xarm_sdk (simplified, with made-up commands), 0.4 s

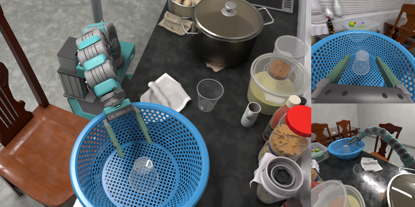R 467 -703 949, 64 -60 -48, -69 -73 0, 80. Camera 633 -1111 1778, -15 56 -81, 96 29 2
arm.set_servo_cartesian([467.0, -702.9, 949.4, -179.7, -61.6, -43.8])
arm.set_gripper_position(850)

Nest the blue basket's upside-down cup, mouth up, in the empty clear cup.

arm.set_servo_cartesian([495.1, -728.7, 904.7, -180.7, -61.0, -42.8])
arm.set_gripper_position(818)
